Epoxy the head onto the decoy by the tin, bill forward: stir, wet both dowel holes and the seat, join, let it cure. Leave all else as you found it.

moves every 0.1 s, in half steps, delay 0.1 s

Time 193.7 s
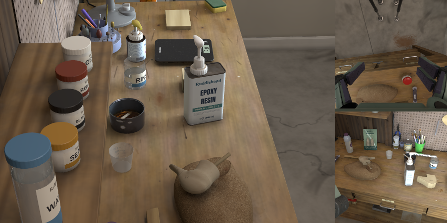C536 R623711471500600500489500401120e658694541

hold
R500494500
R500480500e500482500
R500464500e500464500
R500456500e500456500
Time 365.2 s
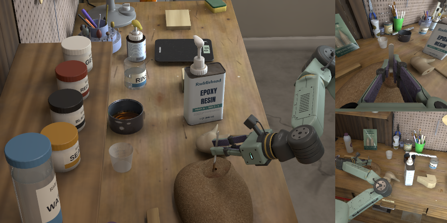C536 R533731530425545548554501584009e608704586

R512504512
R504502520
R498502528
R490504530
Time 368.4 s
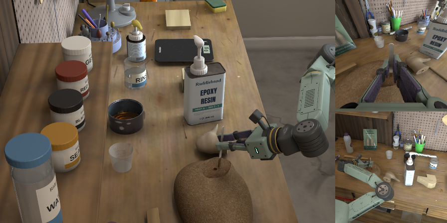C536 R536731535425546548554501584009e613706591

R478502516
R474502510
R472502500
R478502492
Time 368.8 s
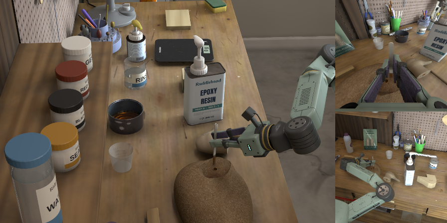C536 R531731538425546548554500584009e614706591

R486502486
R492502476
R496502468
R500502464
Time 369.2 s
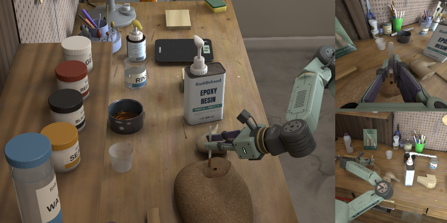C536 R528731534425546548554500584009e610706589

R502502462
R506502472
R510502482
R518502490
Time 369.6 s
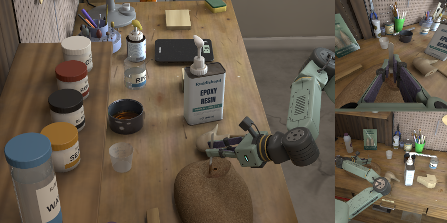C536 R529731528425545548554500584009e605705584

R526502494e508490502
R530500500e510494506
R528500504e510498508
R520500510
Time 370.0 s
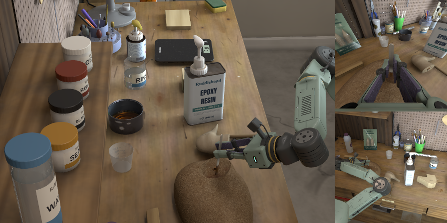C536 R535731527425546548554501584009e607704584

R514500514
R506500522
R502502530
R500502534
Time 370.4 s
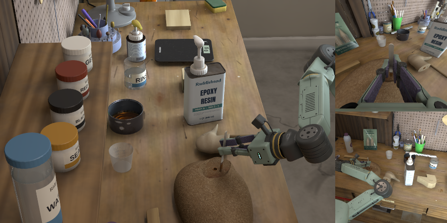C536 R537731531425546548554501584009e610704587

R496502534
R492502528
R488502518
R482502508
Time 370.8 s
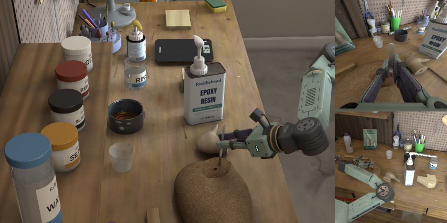C536 R536731537425546548554501584009e615706592

R474502500
R470502496
R474502494
R484502496
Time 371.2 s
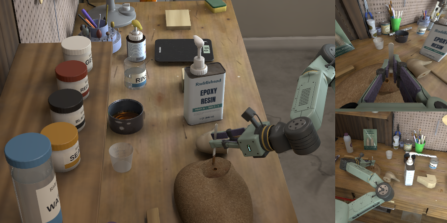C536 R531731537425546548554500584009e613706591

hold
hold
hold
R496500494
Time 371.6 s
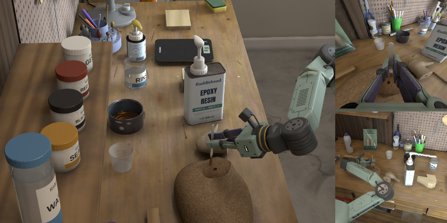C536 R530731537425546548554500584009e612706590

R492500486
R494500472
R500500462
R502500466
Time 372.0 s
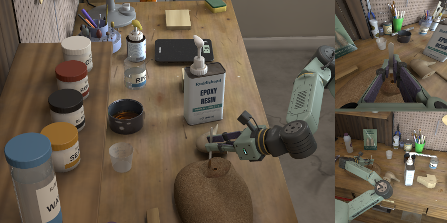C536 R529731533425546548554500584009e610705588

R504500474
R508500484
R514500490
R524500496
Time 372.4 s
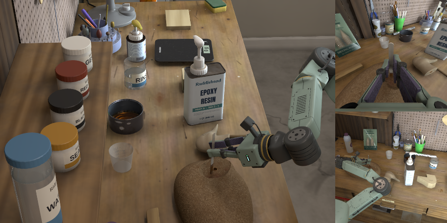C536 R530731528425546548554501584009e606704584

R530500502
R526502506
R516502508
R510500514
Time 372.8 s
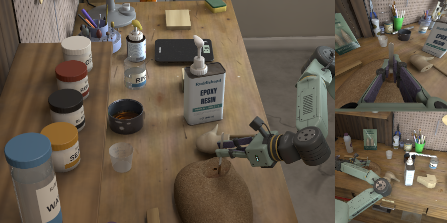C536 R536731528425545548554501584009e607704586

R504500520
R500500530
R498500536
R494500530
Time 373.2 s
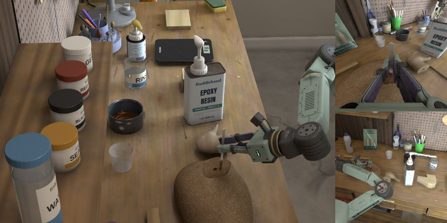C536 R536731533425546548554501584009e611705589

R490502518
R484502506
R478500500
R474500496
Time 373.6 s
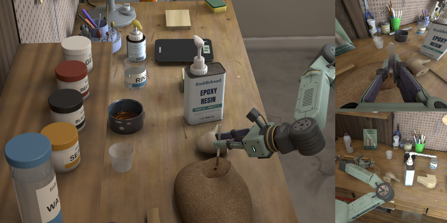C536 R534731537425546548554500584009e614706591

R476502492
R484500486
R492500482
R498500472
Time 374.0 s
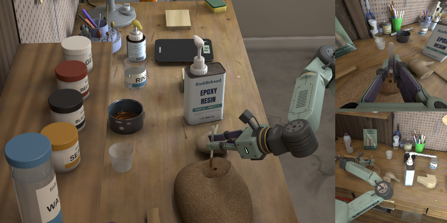C536 R530731535425546548554501584009e611706589

R502500468
R506500472
R512500484
R522500494
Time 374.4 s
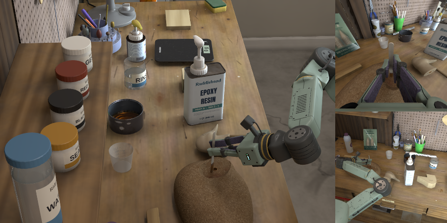C536 R530731529425546548554501584009e607705585

R528500502
R524500506
R514500510
R506500522
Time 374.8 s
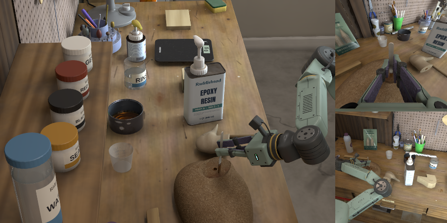C536 R535731529425546548554501584009e608705586

R502500534
R498500530
R492502522
R486502506
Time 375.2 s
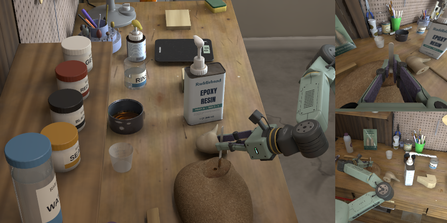C536 R536731535425546548554501584009e612706590

R480500494
R478500490
R482500490
R490500482
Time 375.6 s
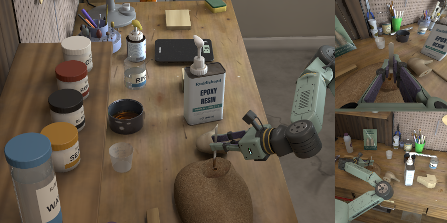C536 R531731534425546548554500584009e611706589

R498500476
R508500480
R516500490
R518500500
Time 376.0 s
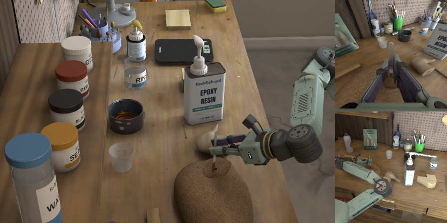C536 R532731530425546548554501584009e608705586

R516500508
R510500516
R502500524
R492500520
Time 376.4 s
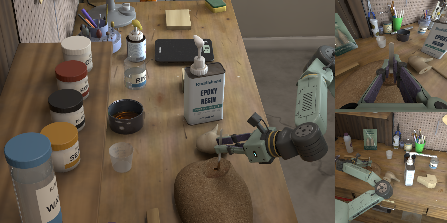C536 R535731532425546548554501584009e610705588

R486498512
R488488504
R496476500
R500466498
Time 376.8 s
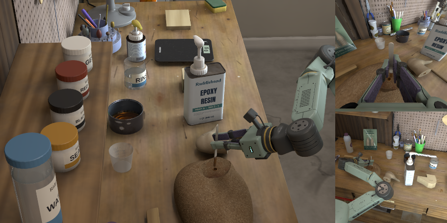C536 R532729535425546548554501584009e612706590

R500466498
R500480498
R500494498
hold
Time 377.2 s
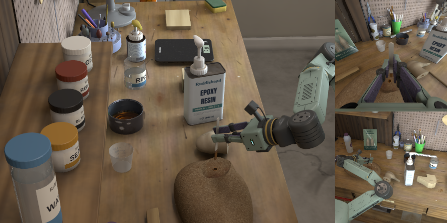C536 R533724534425546548554501584009e612703589

hold
hold
R500518510502500500500
R500534516
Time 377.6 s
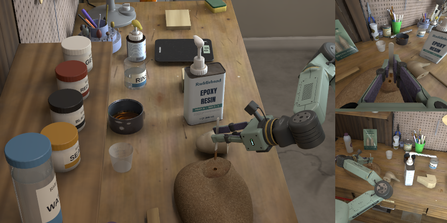C536 R532724534425546548554500584009e612703589

R500534512
R500524506
R500516502
R498510500
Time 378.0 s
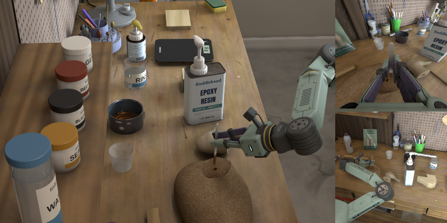C536 R532731537425545548554500584009e613706591

R490504496
R482502494
R482502490
R490502486
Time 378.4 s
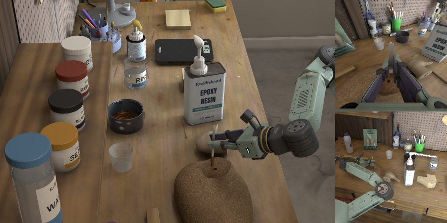C536 R530731536425545549554500584009e612706590

R496502474
R500502466
R504502470
R508502480
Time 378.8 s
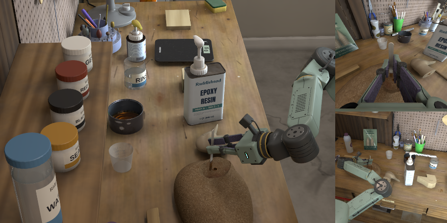C536 R530731531425545548554500584009e608706586

R514502488
R520502494
R524502500
R522502506
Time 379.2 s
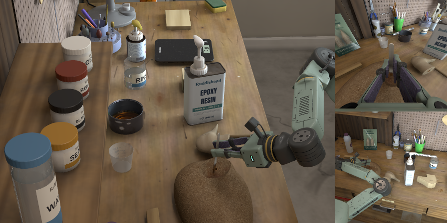C536 R533731528424544548554500584009e606705585

R516502510
R510502514
R506502528
R502502538
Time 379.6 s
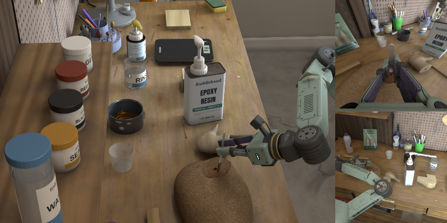C536 R536731530425545548554500584009e609705587

R496502532
R492502522
R484502516
R478502516
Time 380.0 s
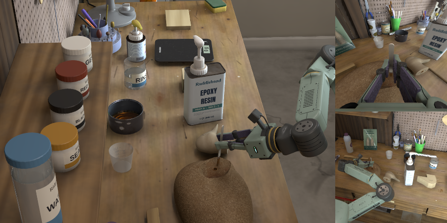C536 R535731536425546548554500584009e613707591

R484502512
hold
hold
hold
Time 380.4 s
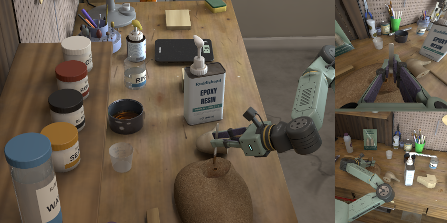C536 R533731538425546548554500584009e614707592

hold
R486502498
R476502496
R478502490
